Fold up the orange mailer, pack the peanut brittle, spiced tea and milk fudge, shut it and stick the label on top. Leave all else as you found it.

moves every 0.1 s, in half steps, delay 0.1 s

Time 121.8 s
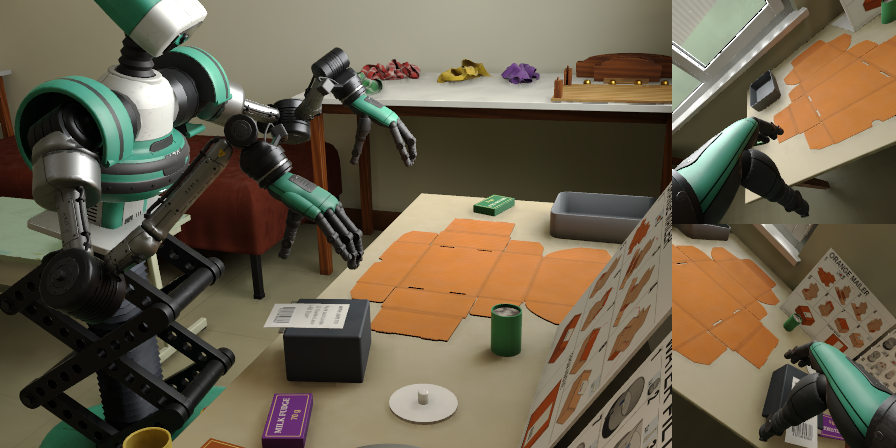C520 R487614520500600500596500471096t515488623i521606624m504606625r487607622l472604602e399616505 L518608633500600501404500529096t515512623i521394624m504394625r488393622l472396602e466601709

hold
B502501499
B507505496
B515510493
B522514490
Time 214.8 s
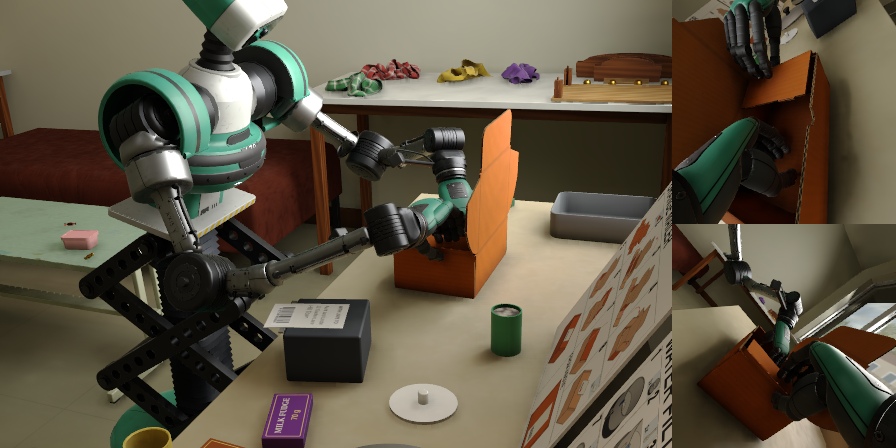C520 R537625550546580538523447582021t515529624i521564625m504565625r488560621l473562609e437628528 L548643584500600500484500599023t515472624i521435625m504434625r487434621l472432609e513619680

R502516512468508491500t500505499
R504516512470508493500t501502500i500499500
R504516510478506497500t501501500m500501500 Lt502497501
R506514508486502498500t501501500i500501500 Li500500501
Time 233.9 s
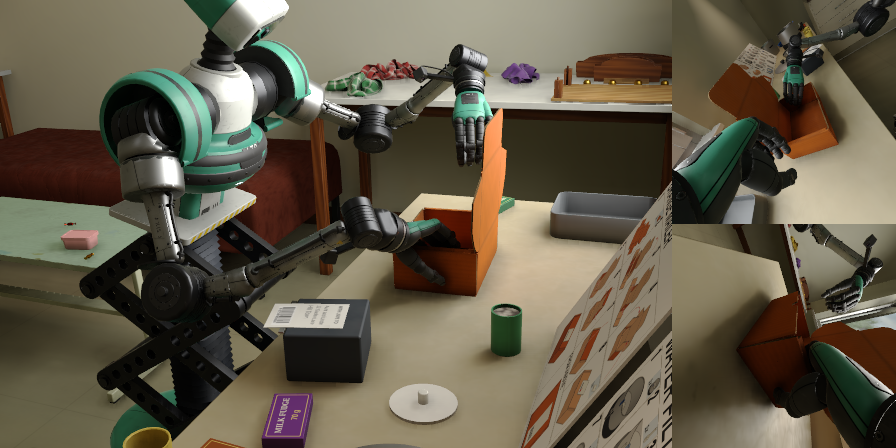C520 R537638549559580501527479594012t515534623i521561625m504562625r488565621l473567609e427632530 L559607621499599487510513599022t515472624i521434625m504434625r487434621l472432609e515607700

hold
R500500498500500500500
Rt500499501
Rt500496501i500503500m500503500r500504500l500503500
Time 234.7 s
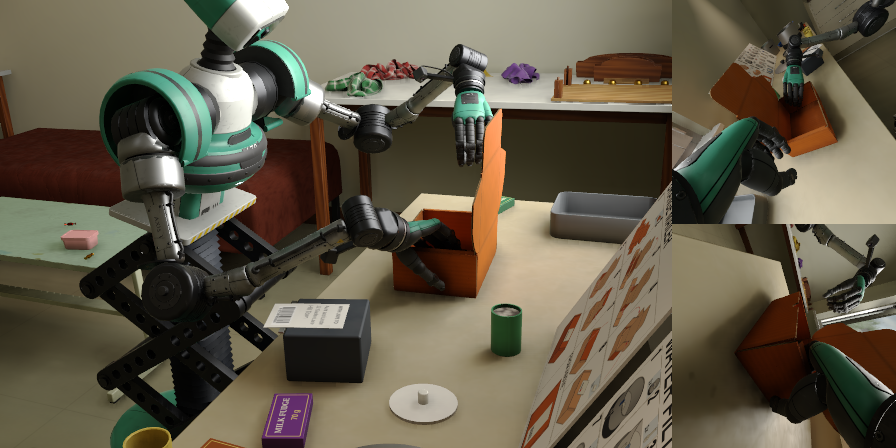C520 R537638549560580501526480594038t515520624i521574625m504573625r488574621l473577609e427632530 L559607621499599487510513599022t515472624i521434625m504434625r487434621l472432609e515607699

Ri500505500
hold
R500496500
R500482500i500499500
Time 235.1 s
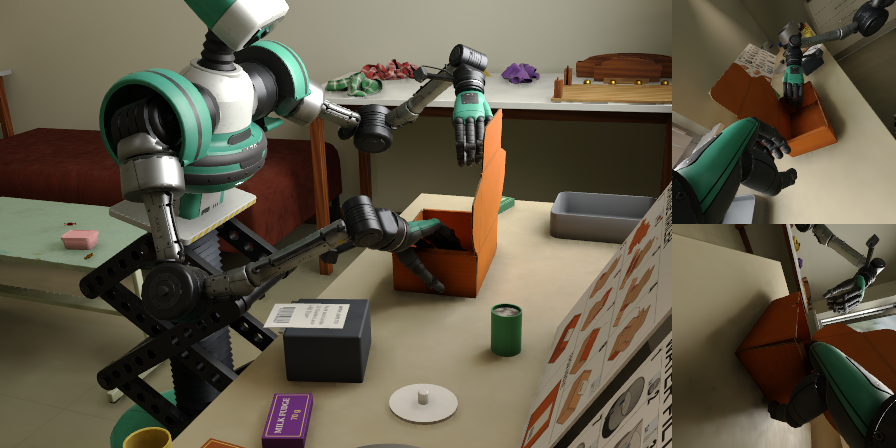C520 R537638549560580501526479594048t515516624i521581625m504578625r488578621l473580609e427632530 L559607621499599487510513599022t515472624i521434625m504434625r487434621l472432609e515607699

R500462500i500498500
R498436500i500497500e522488491
R498418500i500497500
R498414500500502502500
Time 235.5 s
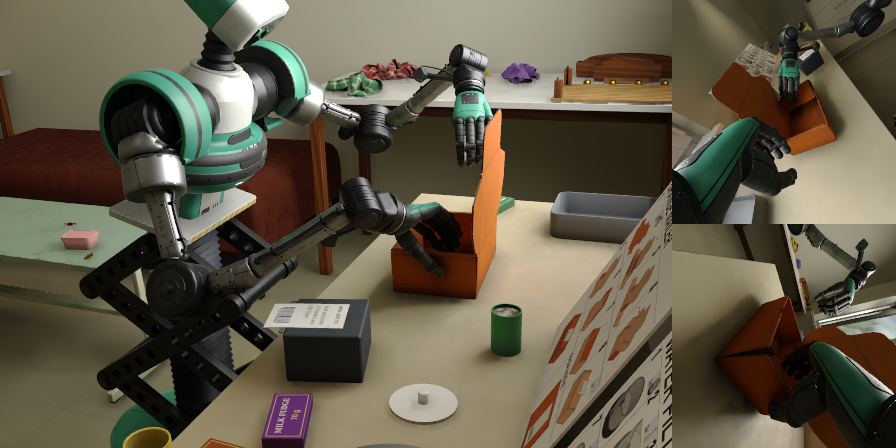C520 R537628549560580501526480594048t515516624i521580625m504578625r488578621l473580609e430631529 L559607621499599487510513599022t515472624i521434625m504434625r487434621l472432609e515607699

R498420496502502504500
R492442492504504510500i500499500
R484464487507508516500
R477478479509512522500
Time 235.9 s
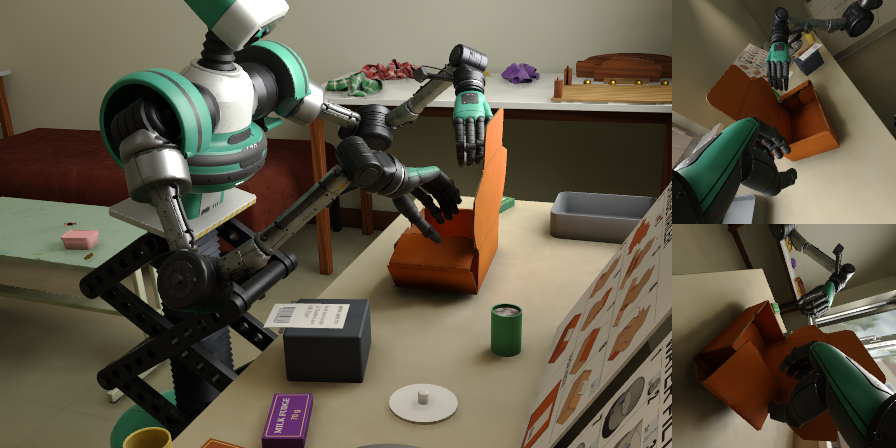C520 R535614547554584501531479593047t515516624i521578625m504578625r488578621l473580609e437625524 L559607621498599487510513599022t515472624i521434625m504434625r487434621l472432609e515607699

R473482473511516526500
R469482469513516530500
R469482469513516532500
R469484469513516532500
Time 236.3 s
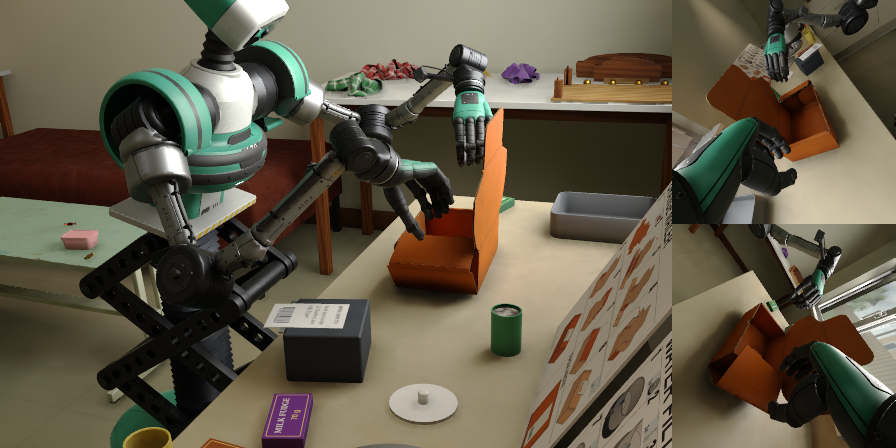C520 R528611541536593503545479587047t515516624i521578625m504578625r488578621l473580609e437621520 L559607621499599487510513599022t515472624i521434625m504434625r487434621l472432609e515607699

R471484471511516530500
R471484471511516530500
R471484471511516528500
R477488477509514522500
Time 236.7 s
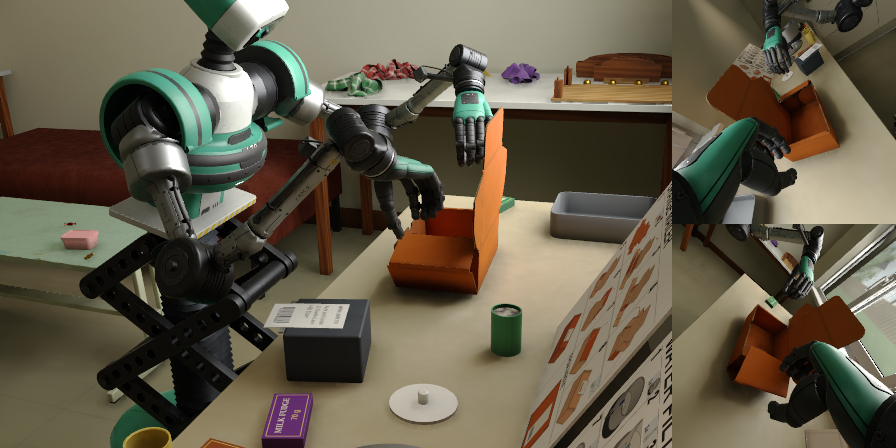C520 R521608535516598508559484579047t515516624i521578625m504578625r488578621l473580609e438617517 L559607621499599487510513599022t515472624i521434625m504434625r487434621l472432609e515607699

R483492485507508516500
R492496492504504510500
Re498494492
hold
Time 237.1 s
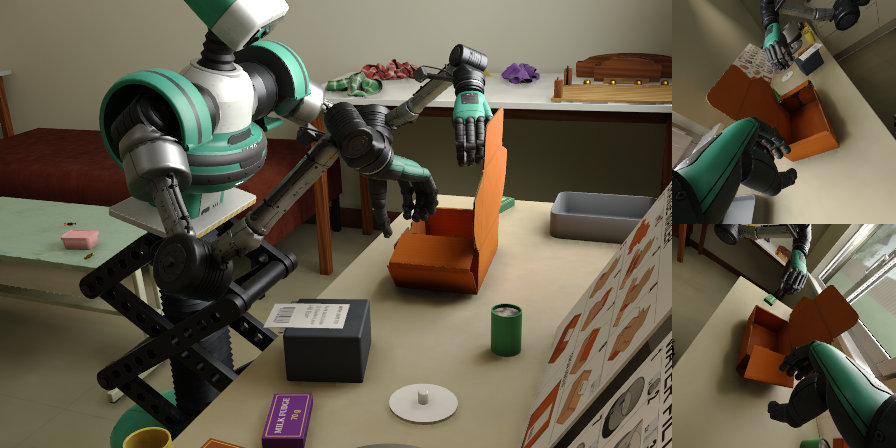C520 R519607533509599511564486576047t515516624i521578625m504578625r488578621l473580609e438615515 L559607621498599487510513599022t515472624i521434625m504434625r487434621l472432609e515607699

hold
R502498500502498498500t500502500i500497500m500497500r500497500l500498500 L493504484502494500500
R504500498504496494500t500508500i500492500m500492500r500492500l500492500 L485510464504488500500
R506502498506492492500t500511500i500488500m500488500r500488500l500489500 L476518443508482502500
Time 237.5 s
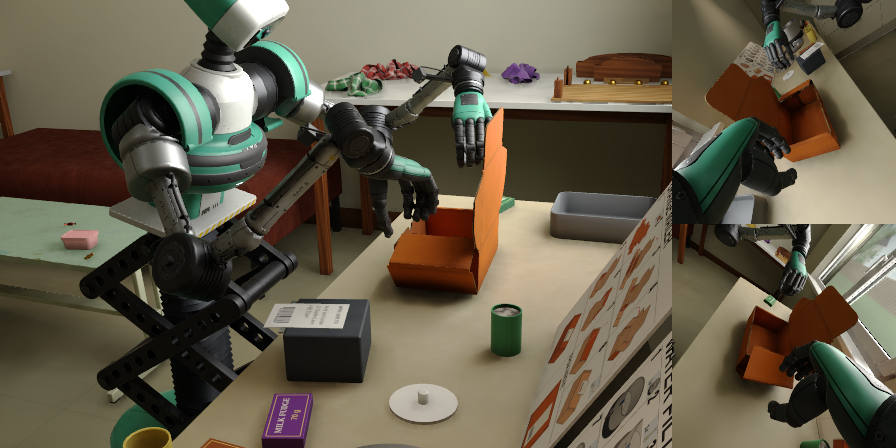C520 R519607533510599513562484576042t515518624i521575625m504575625r488575621l473578609e438615515 L558608617499599488506512599022t515472624i521434625m504434625r487434621l472432609e516607698

R510502496510488490500t500503500i500498500m500499500r500494500l500494500 L470522425510476502500
R512502496512488486500t501515497i500493498m500496499r500495500l500495500 L465528413510472500500
R514502496512486486500t500501500i500497500m500497500 L463528411510470500500
R514502496512486486500t500502500 L465532419510472500500
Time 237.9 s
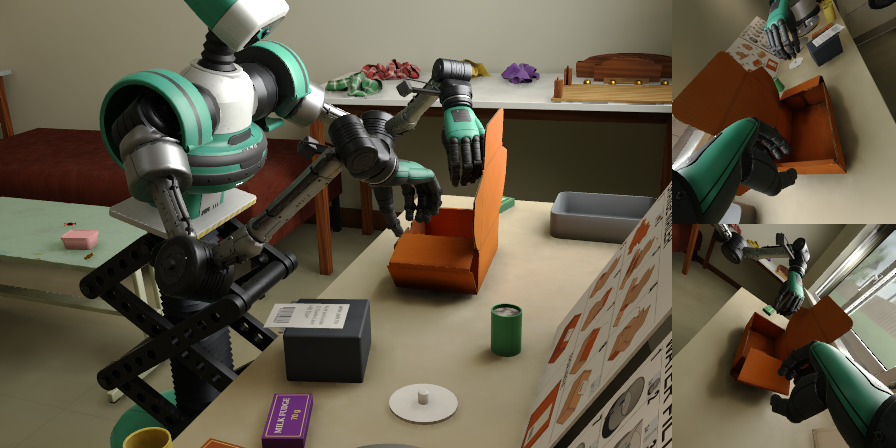C520 R522607533518596521553473580022t516530623i521566624m504568625r488567622l473569609e439616517 L551614601499600496487504599022t515472624i521434625m504434625r487434621l472432609e518610690

R514502494514486486500t500502500i500499500m500499500 L472536431508476500500
R514504494513486484500t502520494i500491497m500495498 L480550451506484500500
R514504496511486484500t500499500i500499500m500499500 L487564468502492500500
R514502498512486486500t500507498i500495499m500496499 L491576482
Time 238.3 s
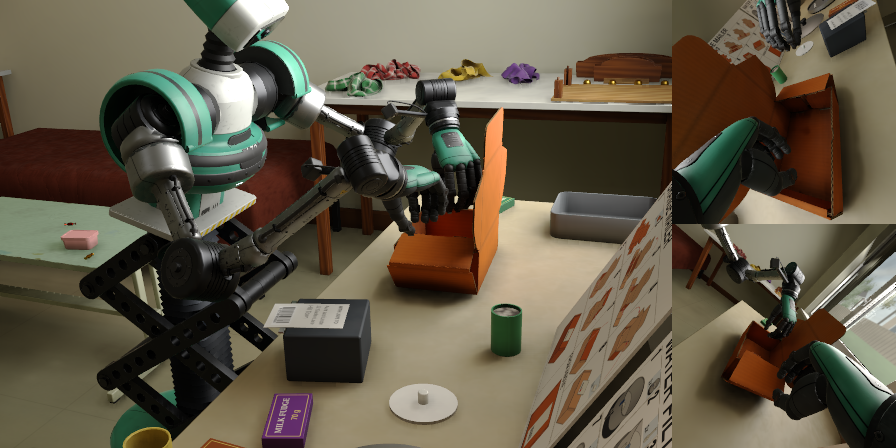C520 R525608532525591532541460582008t516539621i521560623m504564624r488566621l473568609e441618519 L546624590499600501474499597022t515472624i521434625m504434625r487434621l472432609e517613683

R514502496512486486500t499489504i500505502m500502501 L494578488
R514502494514486486500 L496570492
R514504494514486486500 L498556494
R512504496512488486500 L498542496
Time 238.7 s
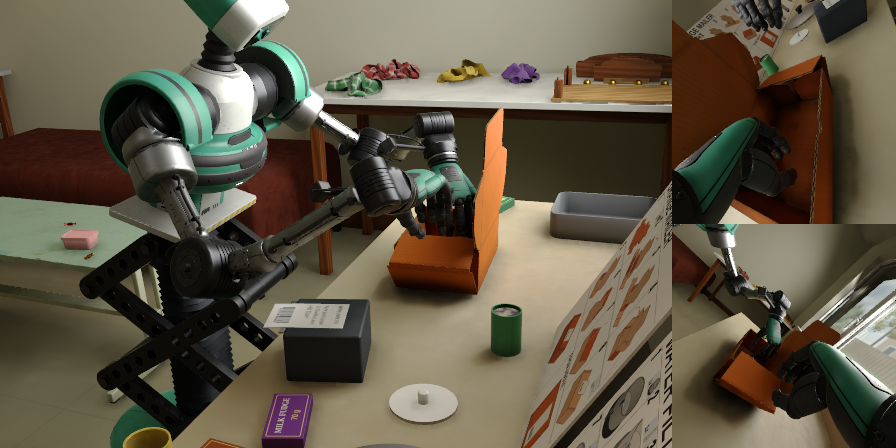C520 R528608531530585542529449581020t515530624i521564625m504565625r488566621l473568609e443618520 L546637588499600500474499597022t515472624i521434625m504434625r487434621l472432609e513617684

R510502498508488488500t500499500 L498530498
R508500498506492492500 L500524500
R506500498504494496500 L500520502
R502500500504496498500 L500516502
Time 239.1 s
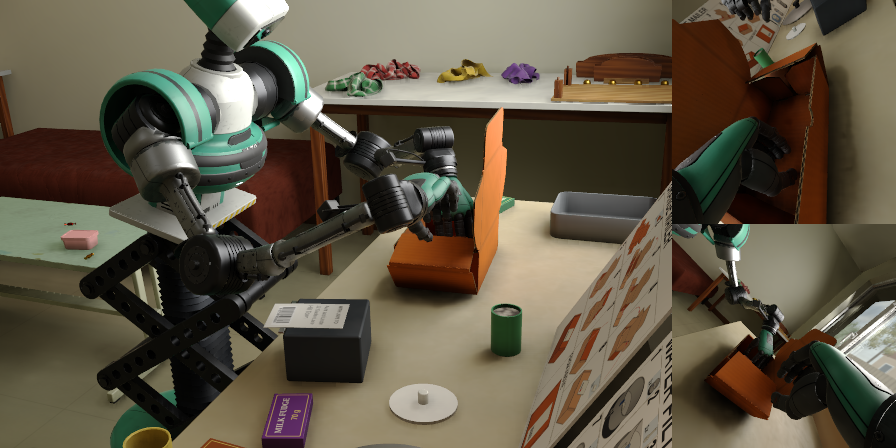C520 R530608531533580550519443580022t515529625i521565625m504565625r488566621l473568609e447617522 L546643587500600500474500597023t516472624i521434625m504434625r487434621l472432609e511620685

R502500500
hold
hold
hold
hold
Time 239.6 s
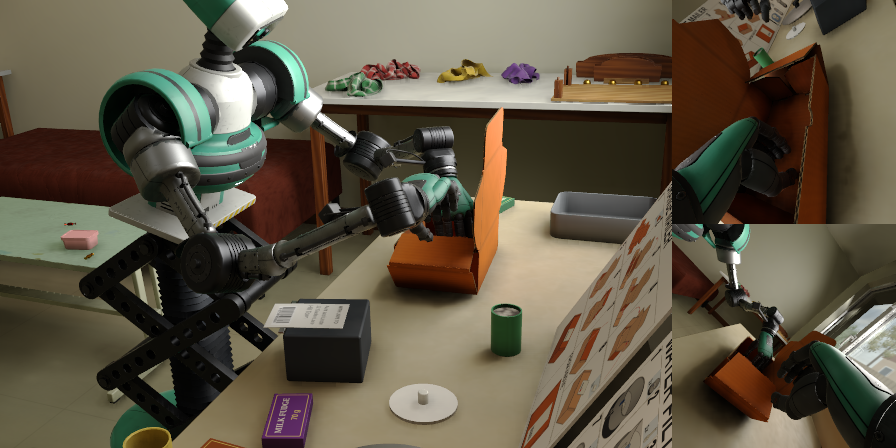C520 R530608531533579551518442579022t515528625i521565625m504565625r488566621l473568609e448616522 L545643587500600500474500597022t515472624i521435625m504435625r487434621l472432609e511620685

R504500498
hold
hold
hold
R502518502500502500500 Lt499501501
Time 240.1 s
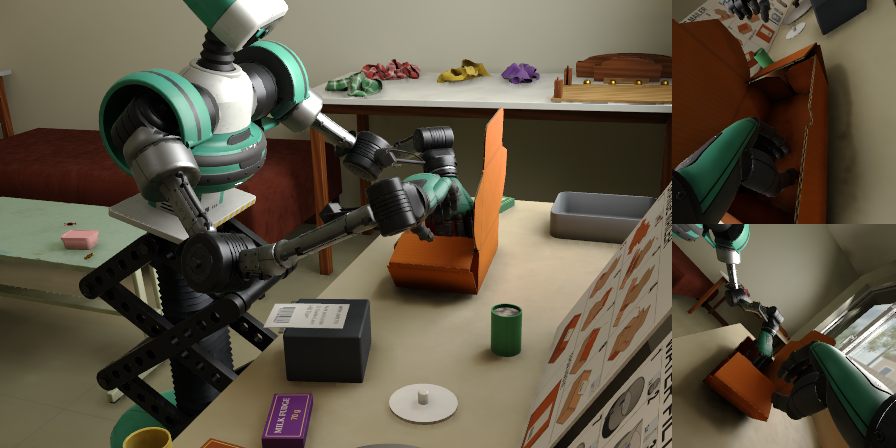C520 R531608531533579551518442579022t515528625i521565625m504565625r488566621l473568609e448616522 L546643587500600500474500597022t515472624i521435625m504435625r487434621l472432609e511620685

R504536506
R504552508
R504560506
R504564504
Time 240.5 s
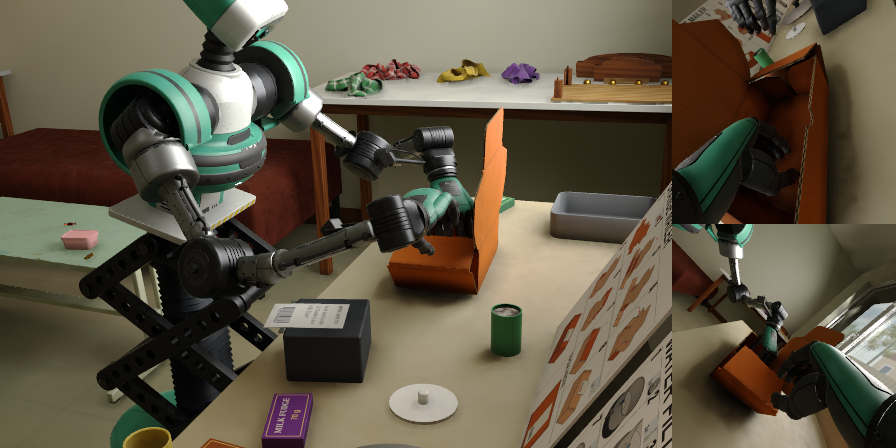C520 R531618532534579551518442579022t515528625i521565625m504565625r488566621l473568609e445620524 L545643587500600500474500597022t515472625i521435625m504435625r487434621l472432609e511620685

R504562504
R504550508
R506536514
R511520524
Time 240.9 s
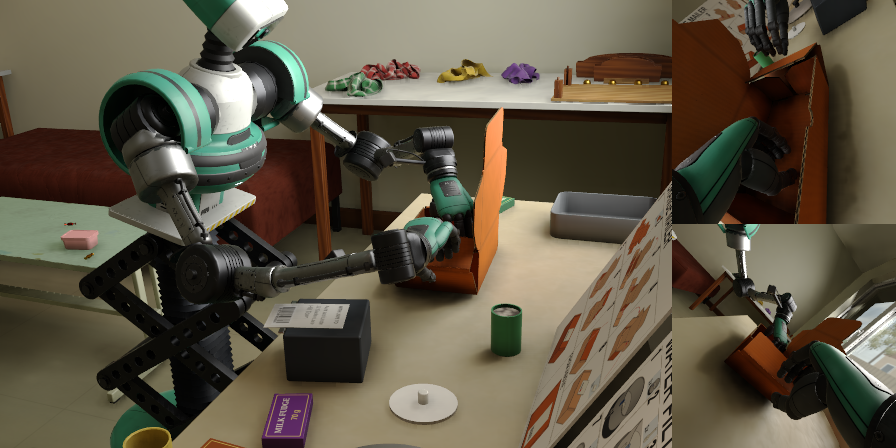C520 R531627534534579551518442579022t515528625i521565625m504565625r488566621l473568609e444622526 L545643587500600500474500597022t515472625i521435625m504435625r487434621l472432609e512620685

R513506534
R515498540 L500516502t499501500
R517494539i500503501
R519492539
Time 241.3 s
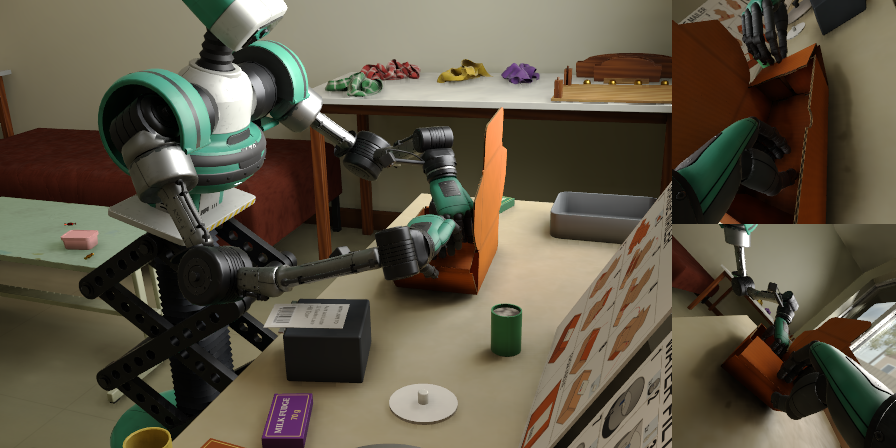C520 R534627540534579551518441579021t515528625i521563625m504565625r488566621l473568609e444624528 L545643587500600500475500597022t515472625i521435625m504435625r487434621l472432609e511620685

R517490541i501503501
R517492539500500498500i501502500
R515492536502500496500i501500500
R511494530504498494500i500499500
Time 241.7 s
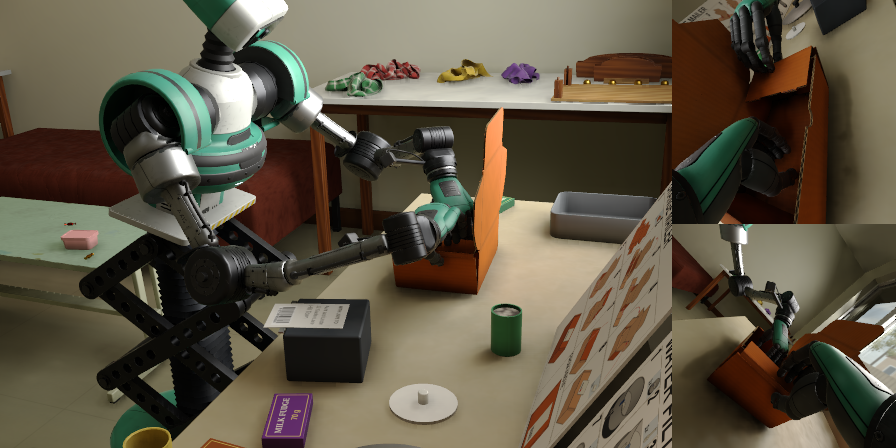C520 R537625549535579551518441579023t515528625i522567626m504565625r488566621l473568609e446626532 L545643587500600500474500597022t515472624i521435625m504435625r487434621l472432609e511620685

R509496526506498492500
R507500516
hold
Rt500503499
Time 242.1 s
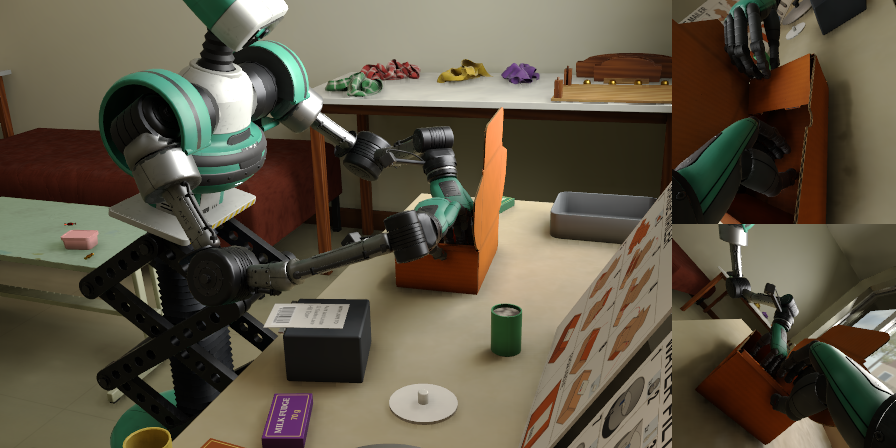C520 R538624552537576553515439578025t515526625i521566626m504565625r488566621l473568609e447627534 L545643587500600500474500597022t515472624i521435625m504435625r487434621l472432609e511620685

hold
Rt500504499
R502502504494502498500
R502504506486504494500
R502506506478506491500t500505499
R500510508472506489500
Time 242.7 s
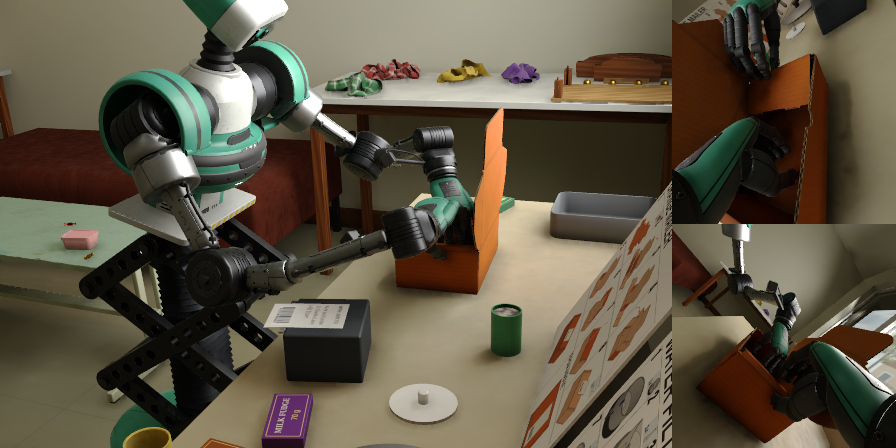C520 R538625552539578549515442580024t515526624i521566626m504565625r488566621l473568609e445627533 L545643587500600500474500597023t515472624i521435625m504434625r487434621l472432609e511620685

R500512508470508489500
R500512508470508489500t500504500
R502512508476506491500
R502510506482504493500
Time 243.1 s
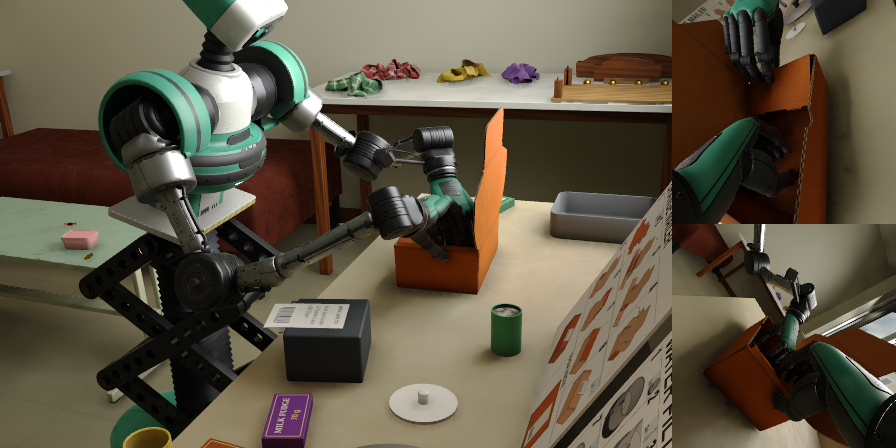C520 R538626553549583527516461591022t514528624i521566626m504565625r488566621l473568609e440629532 L545643587500600500474500597022t515472624i521434625m504434625r487434621l472432609e511620685

R504508504490502496500
hold
R504506502t502503499i499500499 Lt500500501
hold
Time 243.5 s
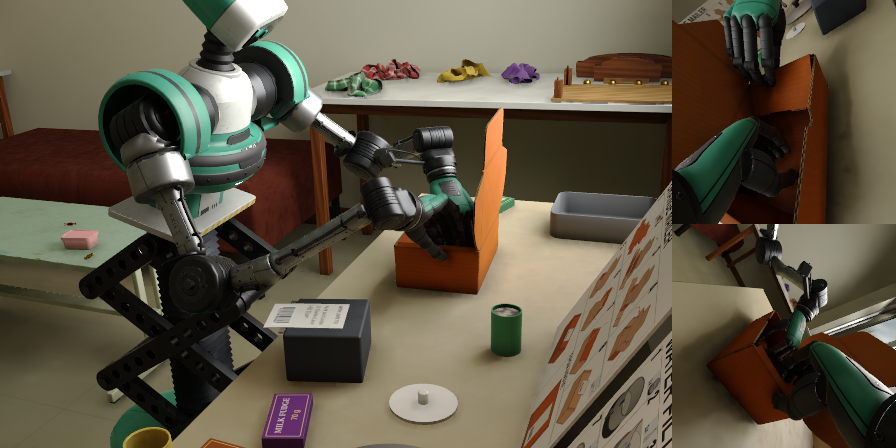C520 R538627553552583521516466593023t514528624i521566625m504565625r488566621l473568609e439629532 L545643587500600500474500597022t515472625i521434625m504434625r487434621l472432609e511620685

hold
R504508502496502498500t502504500 Lt500501500
R502512504492504496500m500499500r500496500l500495500
R502516506486506492500t501508498i500497499m500498499r500495500
R502520506482508489500t502514496i500494499m500497499
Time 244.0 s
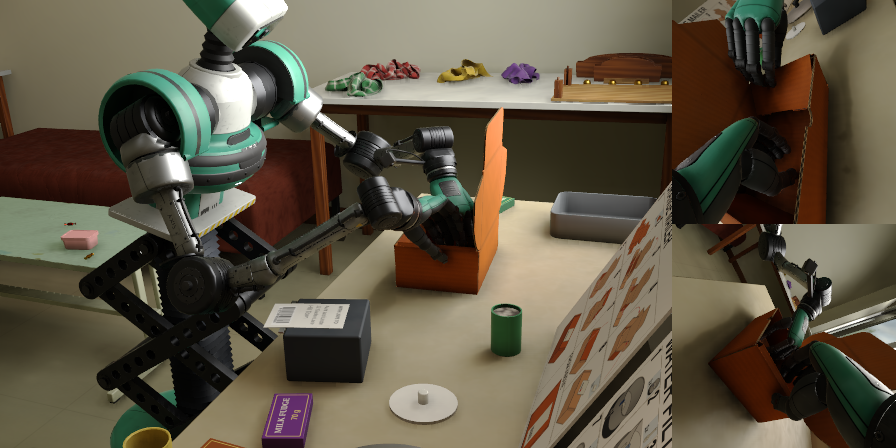C520 R538628553555582515518471594022t514528624i520566625m504565625r488563622l473565609e437630532 L545643587500600500474500597022t515472624i521435625m504434625r487434621l472432609e511620685

R502522506480510489500t502511497i500496499
R502522508480508489500
R504520510484506491500t504507499
R504518508488504494500t504506499i501500500m500501500
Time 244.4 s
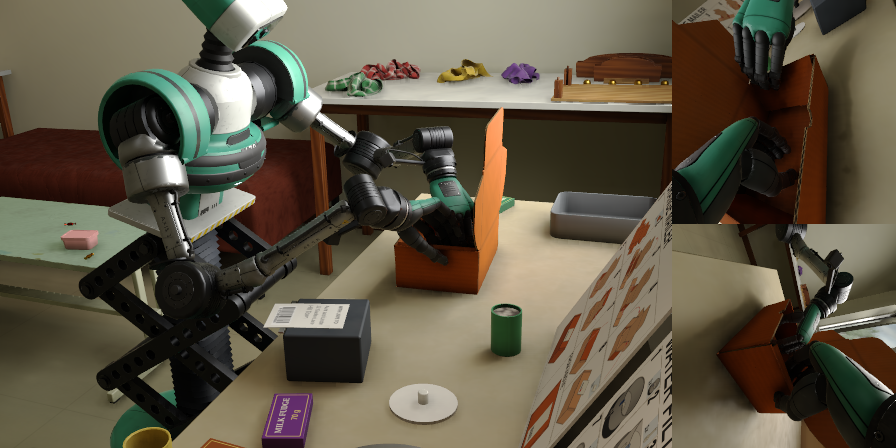C520 R538630553562578501521481596017t512531623i520563624m504562624r488561621l473564609e433632532 L545643587500600500475500597023t514472624i521434625m504434625r487434621l472432609e511620685

R504514506494502498500t504506499 Lt501500500
Rt504505500i500501501
Rt504504500i500501501 Lt501500501
Rm500501501
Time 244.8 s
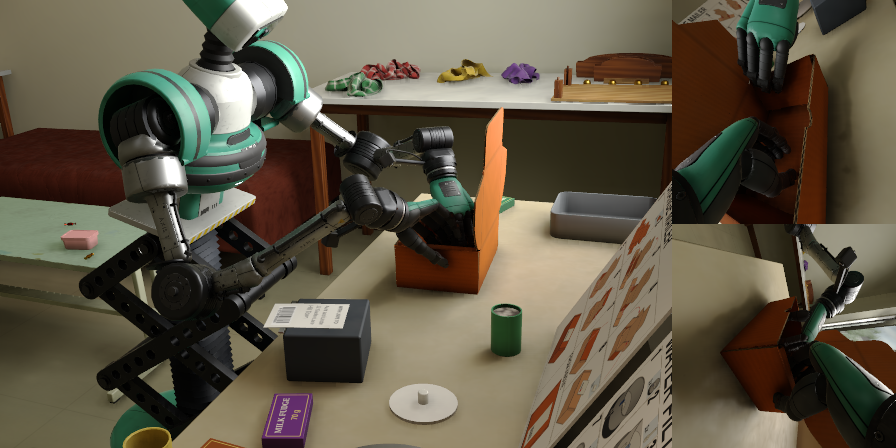C520 R538631553564577497523485596020t513529624i521564625m504563624r488561621l473564609e431633533 L545643587500600500475500597023t515472624i521435625m504435625r487434621l472432609e511620685

Rt504503499i500501500
Rt503504499
R502516500t504508498i500499499 Lt501501500
R502524496m500499499
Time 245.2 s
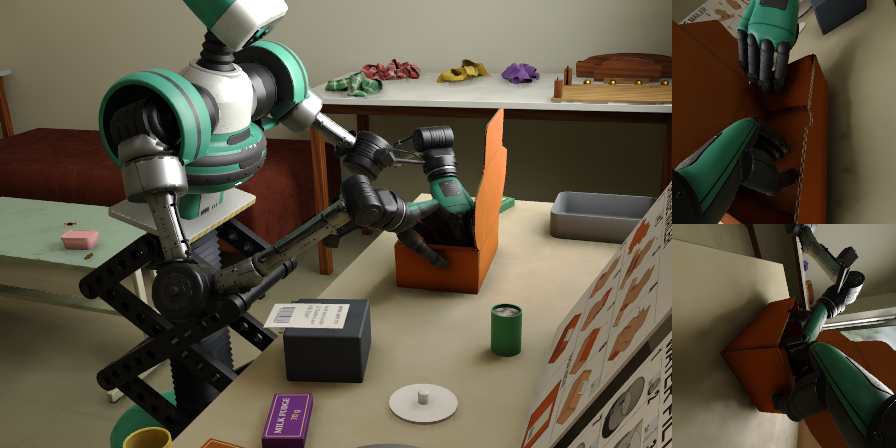C520 R538632554564577497523485596022t514528624i521566625m504564625r488561621l473564609e431633533 L546643587500600500474500597022t515472625i521434625m504434625r487434621l472432609e511620685

R502532492498502502500i500497499
R504534490i500498500
R504532492t501505499i500497500l499499500
R502526492
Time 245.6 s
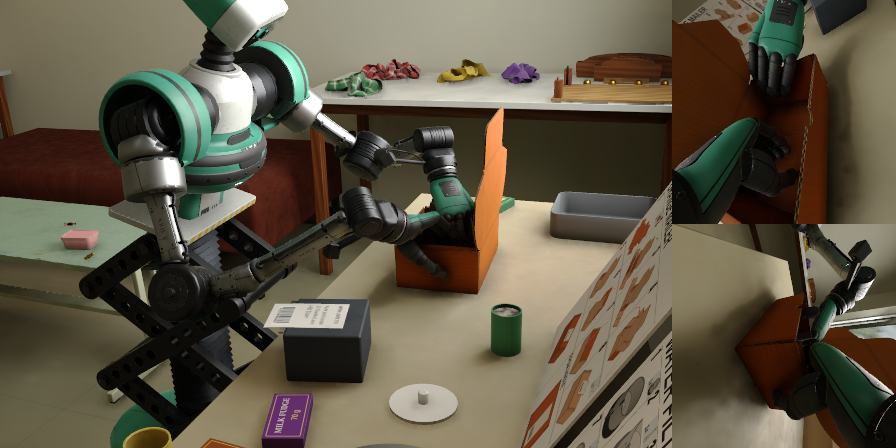C520 R538637552563577496523486596016t516533623i521564624m504563624r488561621l473563609e429634533 L546643587500600500474500597022t515472624i521434625m504434625r487434621l472432609e511620685

R502518494i500497500m500499501r500499500
Rl500499500
Rt501503500i500497500m500499500
Ri500497499m500498499r500498500l500498500
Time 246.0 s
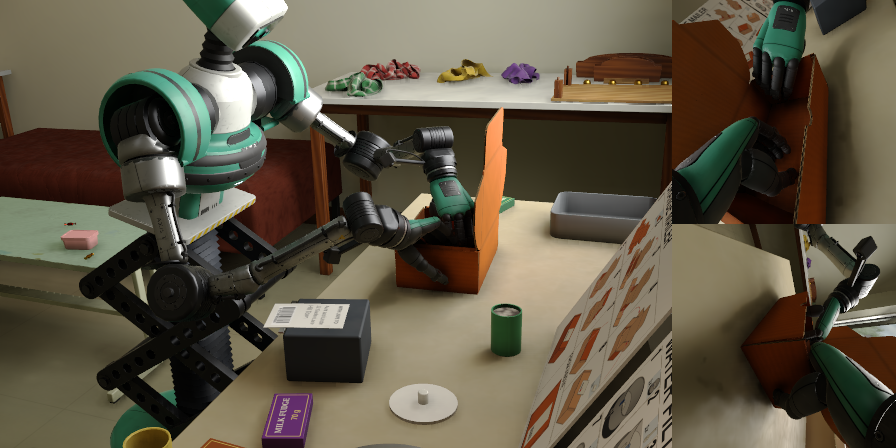C520 R538639552563578496524486596014t515534623i521563625m504563625r488561622l472562609e429634534 L545643587500600500474500597022t515471624i521434625m504434625r487434621l472432609e511620685

Rt501504499
Rt501507499i500496499m500498500r500498500
R502506496t502518493i500491497m500495499
R502502496t504530486i499484494m501492497r500495498
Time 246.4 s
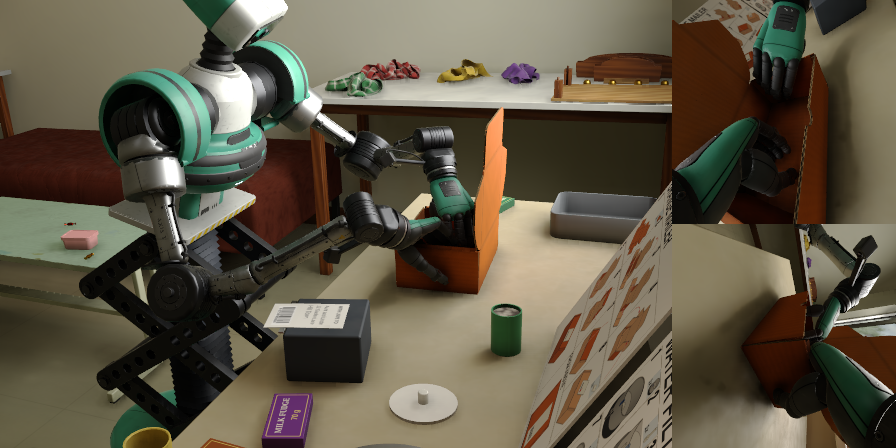C520 R538639552562578496524486596011t515535623i521560624m504561624r488559622l472561609e429634534 L545643587500600500474500597022t515471624i521434625m504434625r487434621l472432609e511620685

Rt504532483i499484493m501492496r500494498 Lt500502501
Rt504532484i499486494m500493497l500498500
Ri500486494m500493497
Ri500485494
Rt504532483r501495498l501497499
hold
Rm500493497
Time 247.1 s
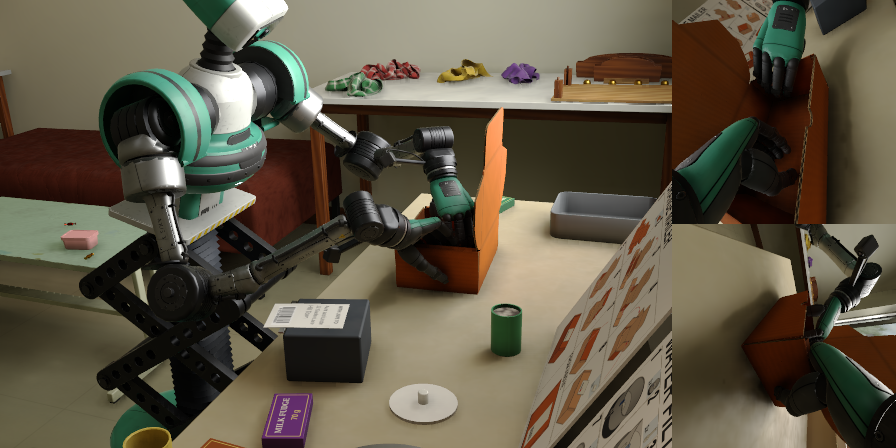C520 R538639551562578495524487596004t515538623i520556624m504557624r488557621l472559609e429634533 L546643587500600500474500597022t515472624i521435625m504434625r487434621l472432609e511620685

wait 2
R502506498
R502512498
R502518498
R504524498
R504528498
R504534498
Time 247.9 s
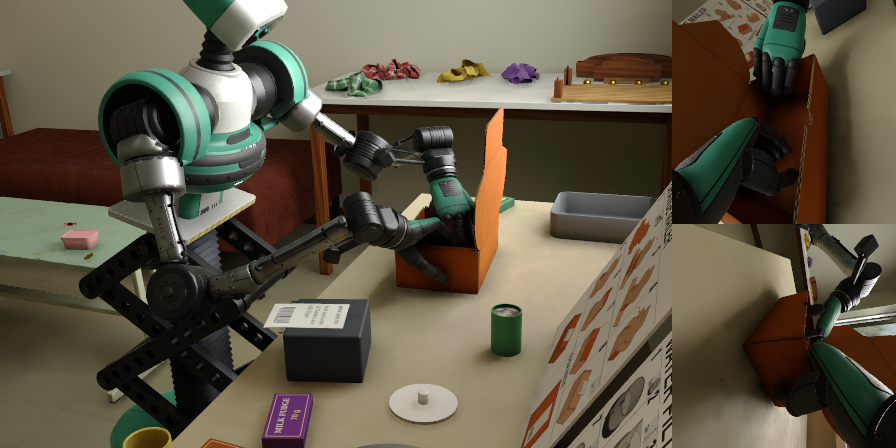C520 R538639551562578495524486596003t515538622i520556624m504557624r488557621l472559609e429634533 L545643587500600500474500597022t515471624i521435625m504434625r487434621l472432609e511620685

hold
hold
Lt501503501
Rt505530484i500487494r500496498
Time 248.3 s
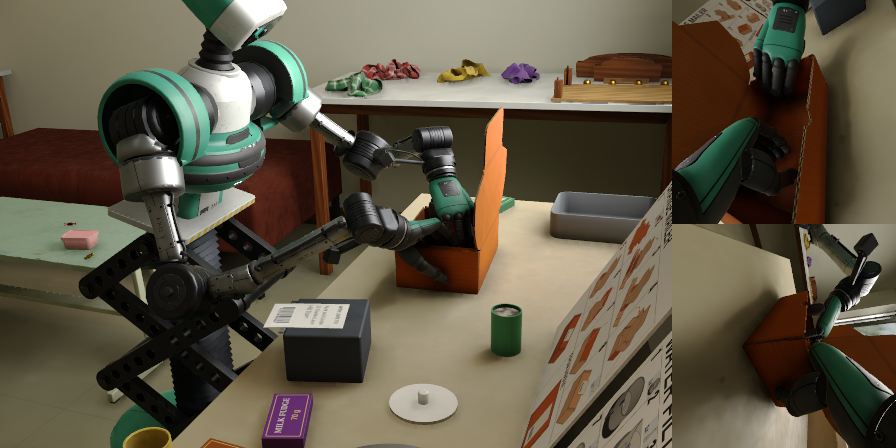C520 R538639551562578496525486596003t514538622i520556624m504557624r488558621l472559609e429634533 L545643587500600500474500597021t514471624i521435625m504434625r487434621l472432609e511620685

Rt504523489i500491496m501496498r500497499l501498500 Lt502504501
Rt503515494i500495498m500498499r500498499
R504534498t503511496i500497499m500499500
R504536498t502508498i500498500m500499500r500499500
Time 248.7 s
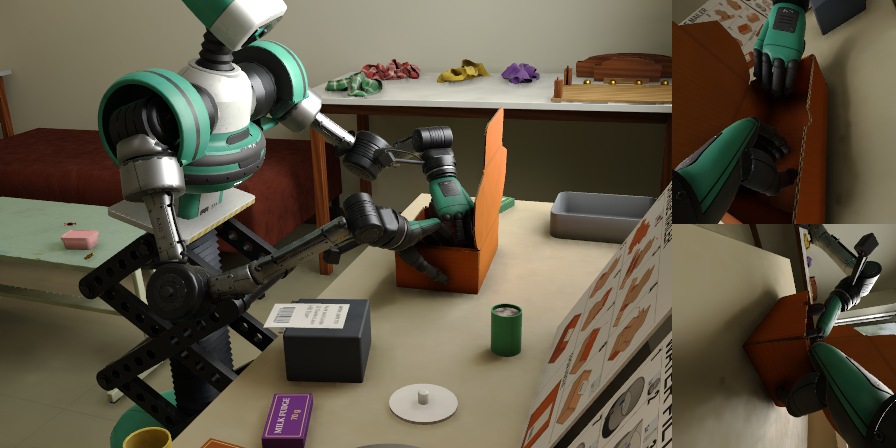C520 R538639551562578496525486596004t514538622i521557624m504558624r487558621l472560610e429634533 L545643587500600500474500597021t515471624i521435625m504434625r487434621l472432609e511620685

Rt502506499i500499500m501500500
Rt502505499i499500500
Rt502504499 Lt502505500
R504532498498498496500i500501500m499500500
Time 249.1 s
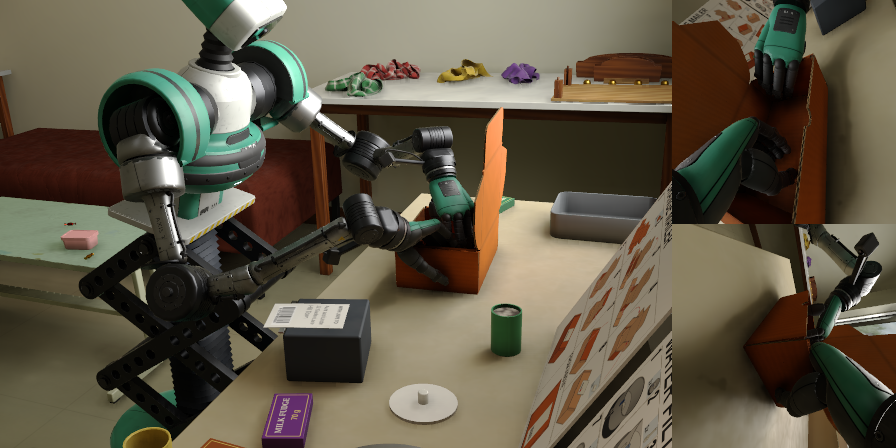C520 R538640552562579496525486596007t513536623i520558624m505558624r487558622l472559610e429634533 L545643587500600500474500597021t515471624i521435625m504434625r487434621l472432609e511620685

Rt503503499
R504532496m499501501 Lt502505501
Rt502503500
R504534496t502503500i500501500
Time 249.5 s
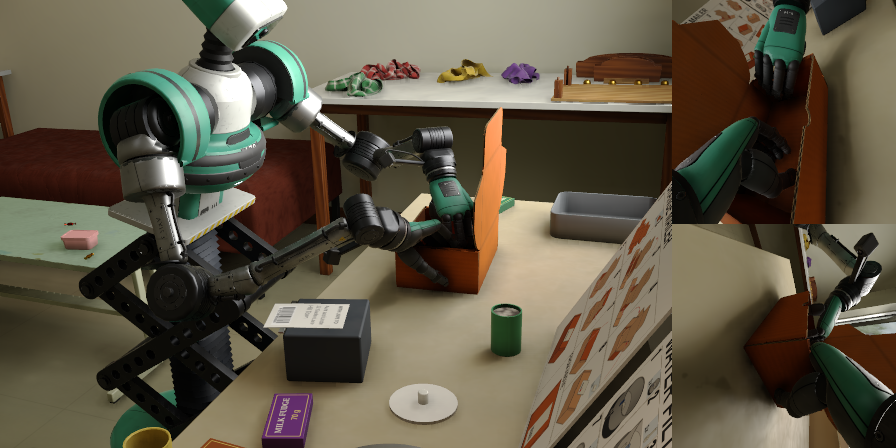C520 R538640552561579496525486596008t513535623i521558624m504558624r487558622l472559610e429634533 L545643587500600500475500597022t515472624i521435625m504435625r487434621l472432609e511620685

R504536496
Lt503504502
hold
Lt503505502
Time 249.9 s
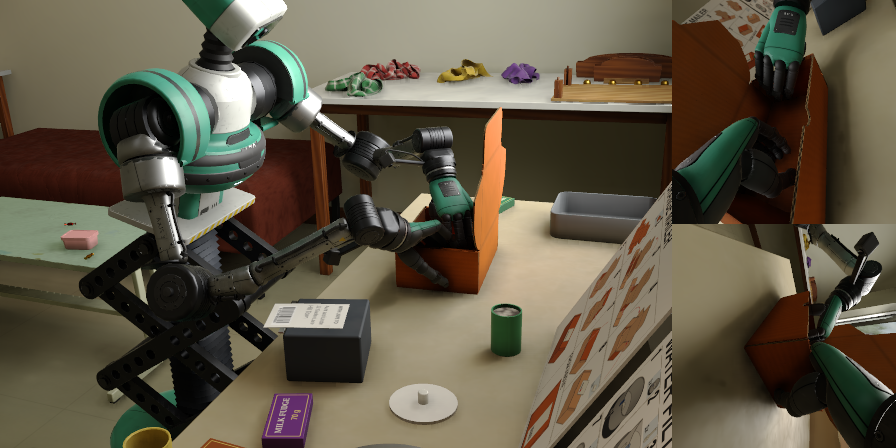C520 R538640552561579496525485596009t513535624i521559624m504559625r487558622l472559610e429634533 L545643587500600500475500597022t515472624i521435625m504435625r487434621l472432609e511620685

hold
Rt502503499
Rt502501500i500502501m500502500r500501500l500501500
Rt502496500i500506501m500506500r500505500l500504500
Rt501491501i500508501m500509500r500510500l501507500
Rt501491500i500507500r500510500l501508500
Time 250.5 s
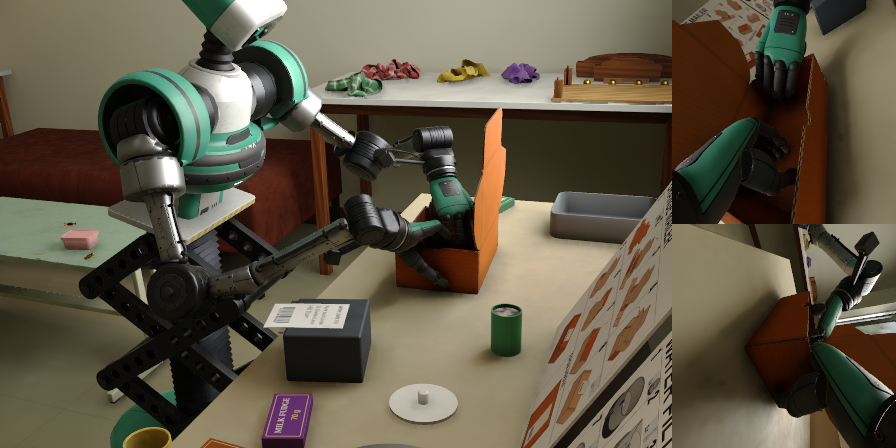C520 R538640552561579496525485596013t514534624i521561625m504561625r487559622l472560610e429634533 L545643588500600500474500597022t515471624i521435625m504435625r487434621l472432609e511620685

Rl501508500 Lt502506501
Rt500497500i500502500l500506500
hold
Lt502507502
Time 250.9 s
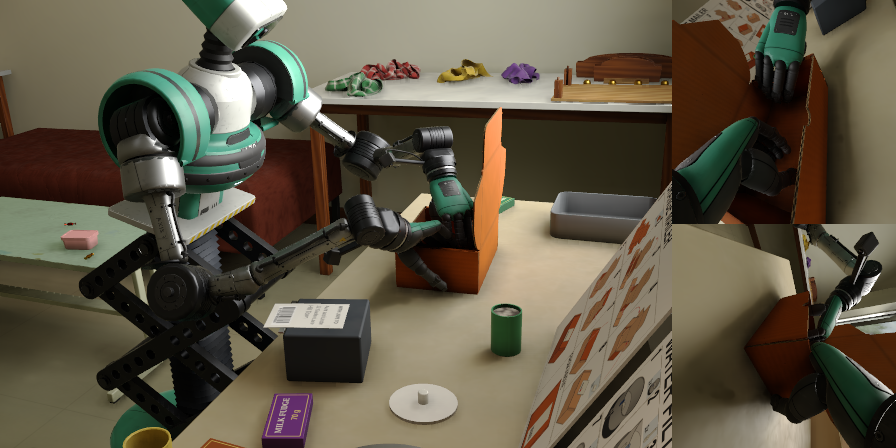C520 R538640552561579497525485596028t515525624i521568625m504568625r487569622l473570610e429634533 L545643587500600500474500597022t515471624i521435625m504435625r487434621l472432609e511620685

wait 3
R504532494 Lt502507501
R504518496
R502500496
R502470498
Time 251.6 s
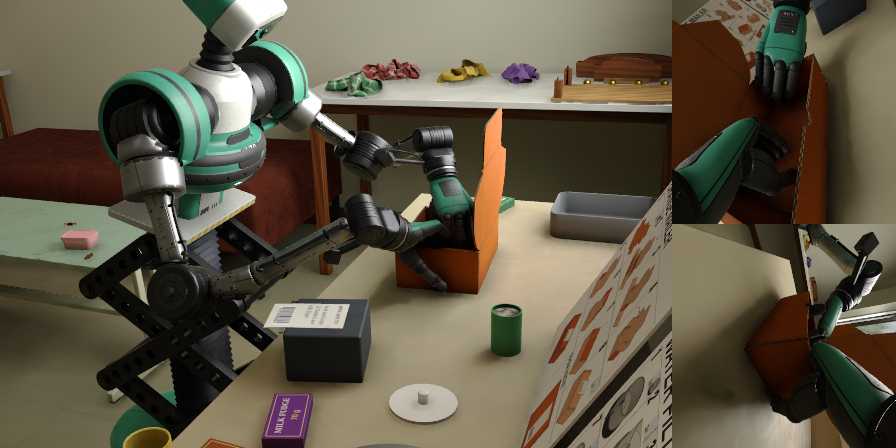C520 R538640552560580496525486596029t515524624i521568625m504568625r487569622l473571610e429634533 L545643587500600500474500597022t515472625i521435625m504435625r487434621l472432609e511620685

R502440498e512492496
R502418500 L498502504
R502412500 L498484504t501505501
R498424496502502504500 L500452502
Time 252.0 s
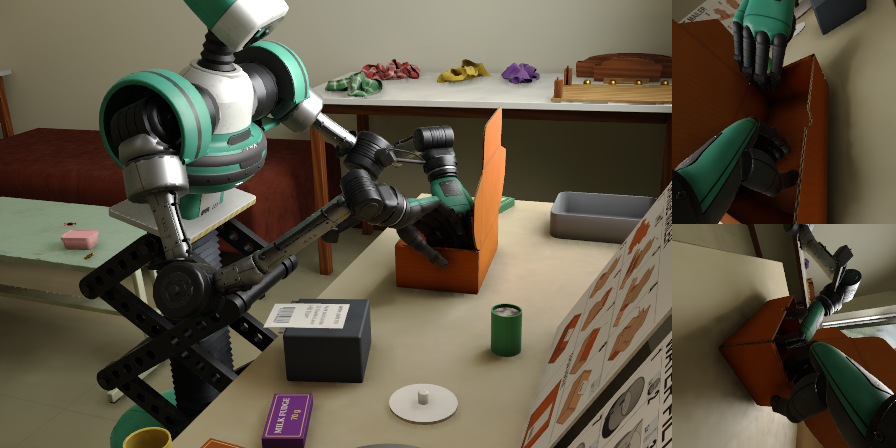C520 R538625551563578496524486596029t515524624i521568625m504568625r487569622l473571610e434631531 L545642588500600501475499597027t517477626i521435625m504435625r487434621l472432609e512619685

R490442492504506508500 L500424500t499497499
R484462487509510516500 L498414502t498495499
R477476481511512522500 L500412504t498495499
R475480475513514526500 L505422518498504500500
